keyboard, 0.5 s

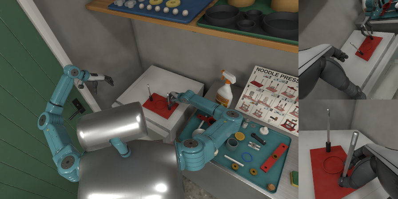R -3 958 762, -49 87 -3, -10 -2 100, 33, tips 15 23 125, 24 70 126, 7 70 125. L -396 715 732, 0 100 0, -84 0 -54, 96, tips 15 12 123, 21 -106 124, 4 -106 125. Base. Camera 986, -12 76 64, 99 15 0

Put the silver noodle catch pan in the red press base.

R> d1 r113 s1
